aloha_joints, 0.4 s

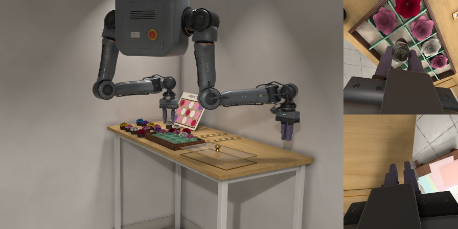R joints -6 2 54 102 30 -102 -68, 201 -590 886, 0 0 -100, -28 -96 0, 16. L joints -19 5 -28 118 -29 -100 75, 248 63 883, 1 0 -100, 30 -95 0, 33. Torso joints 553. Base. Camera -1684 -1130 1299, 84 51 -16, 52 -85 1
[-0.337, 0.091, -0.492, 2.061, -0.513, -1.737, 1.305, 0.35, -0.099, 0.039, 0.951, 1.780, 0.532, -1.779, -1.188, 0.17, 0.553, 0.000, 0.000, 0.000]

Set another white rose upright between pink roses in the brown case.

[-0.332, 0.100, -0.498, 2.048, -0.512, -1.723, 1.314, 0.32, -0.099, 0.039, 0.951, 1.780, 0.532, -1.779, -1.187, 0.17, 0.553, 0.000, 0.000, 0.000]
